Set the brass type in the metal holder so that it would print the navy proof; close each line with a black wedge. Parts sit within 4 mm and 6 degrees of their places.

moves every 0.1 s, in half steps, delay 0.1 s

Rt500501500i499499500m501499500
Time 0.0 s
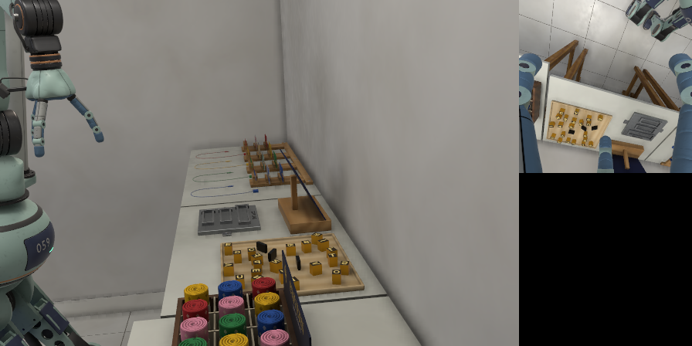C514 R396551531499600500510500599142t500418647i571541647m429541647e342461594

Rt500502500i495497501m505497501
Rt500518506i481489506m519489506
Rt500519505i481489505m519489505
Rt500517504i481489504m519489504
Rt500509501i481489502m519489502
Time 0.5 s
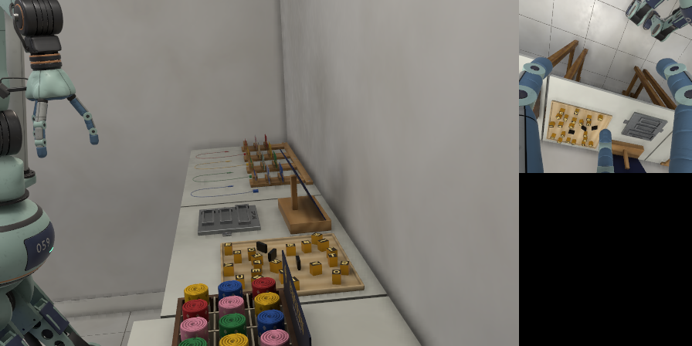C514 R396551531499600500510500599111t500435652i554531652m446531652e342461594

Rt500507500i481489500m519489500
Rt500507500i481489499m519489499
Rt500508499i482490498m518490498
Rt500509498i484491498m516491498
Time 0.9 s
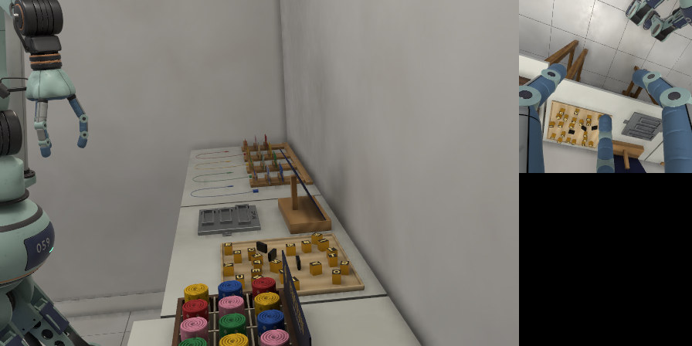C514 R396551531499600500510500599071t500445652i532518652m468518652e342461594

Rt500510497i486492497m514492497
Rt500511497i486492497m514492497
Rt500510496i487492496m513492496
Ri490494497m510494497
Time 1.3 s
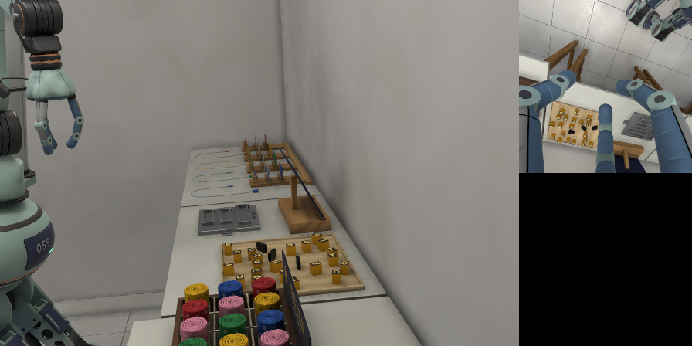C514 R396551531499600500510500599036t500458649i515509649m485509649e342461594

B501499501
B503496502
B506491503
B509486505
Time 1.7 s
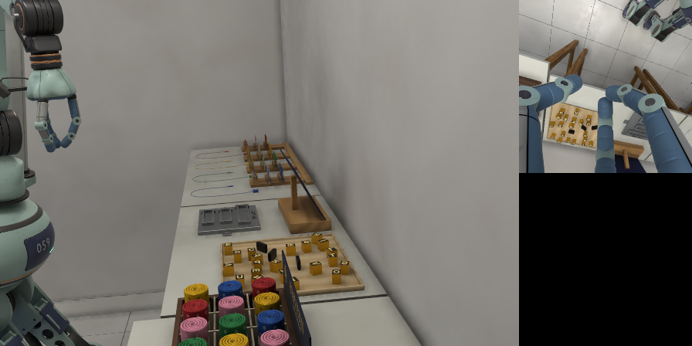C514 R397551530500600500510500600021t500463646i508504647m492504647e343461592

B512482508
B515478510
B517474511
B519471511
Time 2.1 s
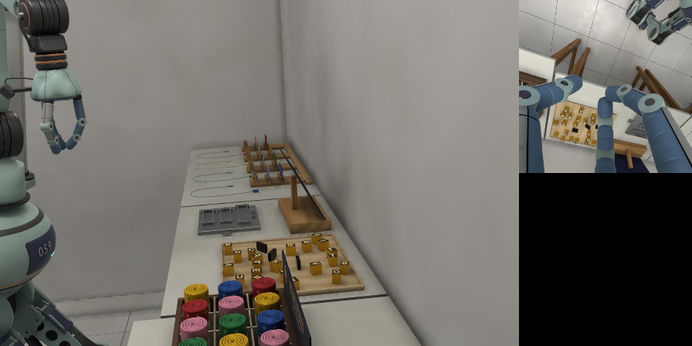C514 R403551523500600500507500600021t500463646i508504647m492504647e348461583

B521469512
B523466514
B524465515
B525463516
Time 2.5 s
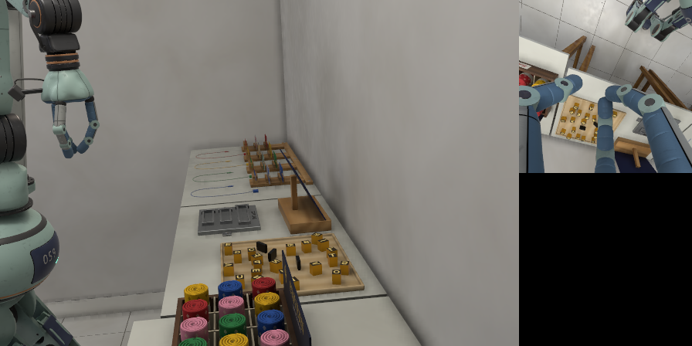C514 R415551509500600500503500600021t500463646i508504647m492504647e357461568

B525463516
B525462516
B525463515
B525464515
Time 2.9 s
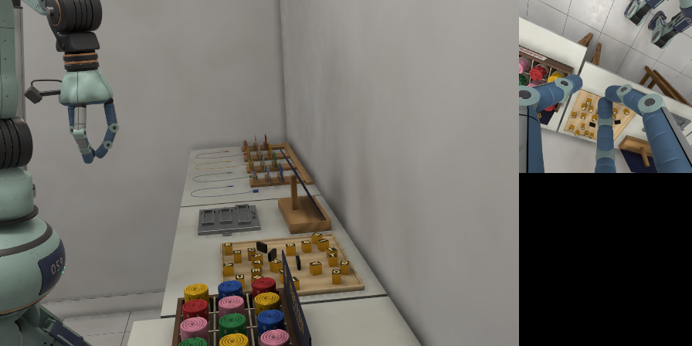C514 R427551497499600500499500600021t500463646i508504647m492504647e368461552

B524465514
B521468513
B519471512
B518474511
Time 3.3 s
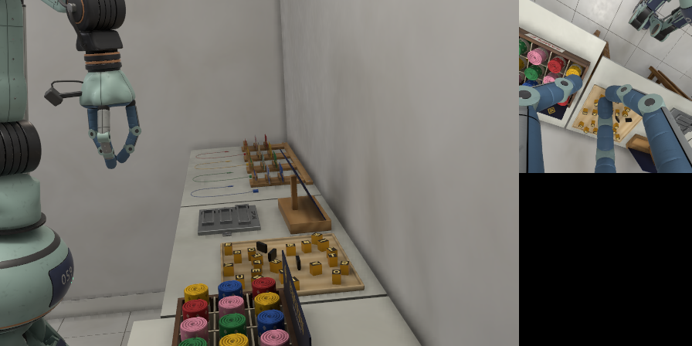C514 R440551486499600500495500600021t500463646i508504647m492504647e378461538

B516476510
B513480508
B510484507
B507489505
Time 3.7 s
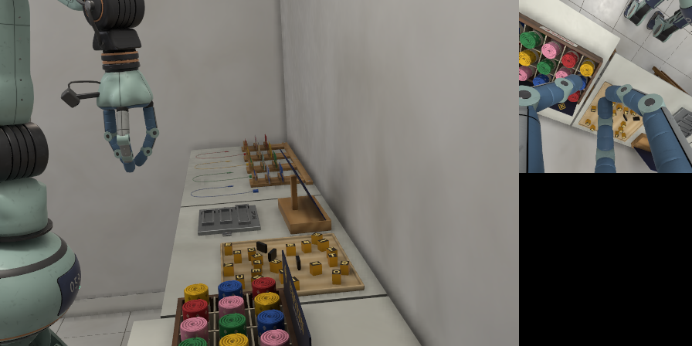C514 R448551478499600500492500600021t500463646i508504647m492504647e384461530

B504494503
hold
hold
hold
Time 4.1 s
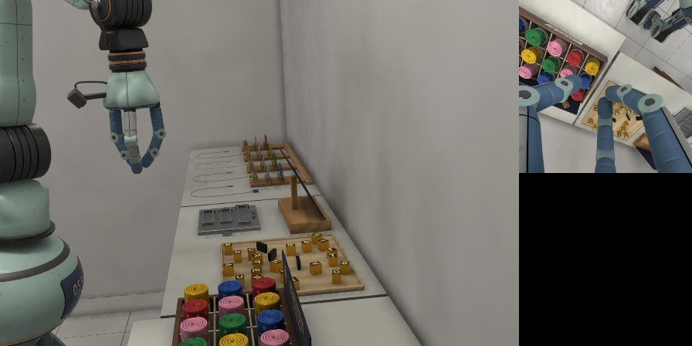C514 R450551477499600500491500600021t500463646i508504647m492504647e385461528

hold
hold
R509508510
R518520523500498500500
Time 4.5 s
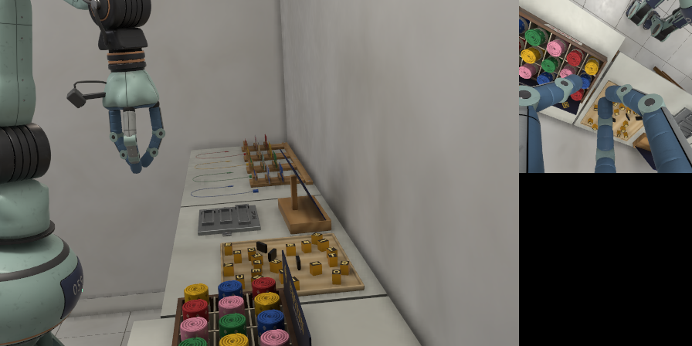C514 R450551477499600500491500600021t500463646i508504647m492504647e385461528

R541540547
R563558571500496500500
R576566588500494500500
R580568593502494498500
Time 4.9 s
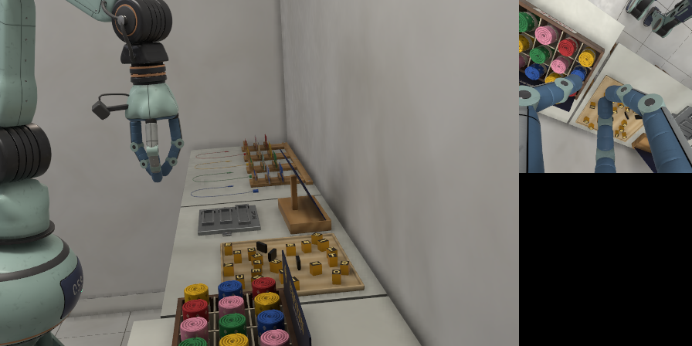C514 R460561489499600499488500599021t500463646i508504647m492504647e392462525

R579568594502494498500
R581570597500494498500
R581570595500496498500
R583570595502496498500
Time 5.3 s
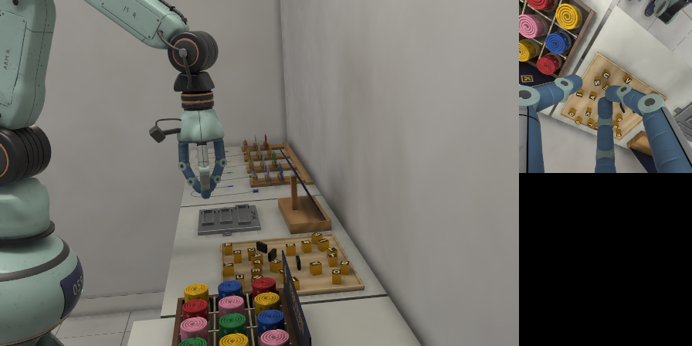C514 R478576509499600499484501599021t500463646i508504647m492504647e409467524

R583568595503494496500
R581568595503494496500
R581568595502494498500
R581568595502494498500
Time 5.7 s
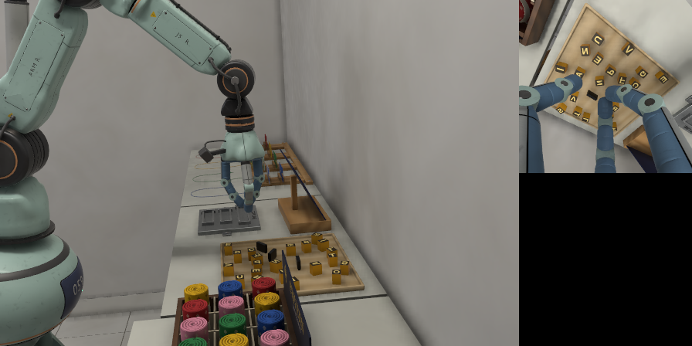C514 R495590530499600500480500598021t500463646i508504647m492504647e428478530

R583570595500494498500
R582570593500494498500
R578568590
R573564583502496498500
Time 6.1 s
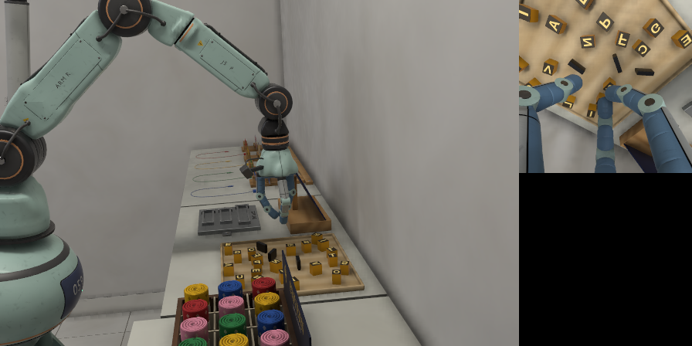C514 R512606550499600499476500597021t500463646i508504647m492504647e445495539

R551546557
R529530533503498496500
R512512512501498496500
hold
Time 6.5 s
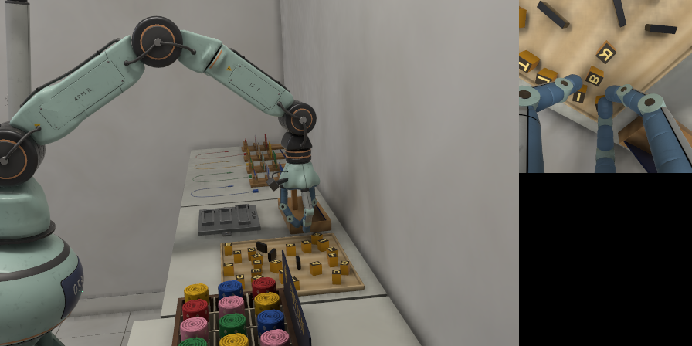C514 R522614561500600500474500596021t500463646i508504647m492504647e451504544

R502500500
hold
R500502500
R500508498500498500500
R501518496500496500500
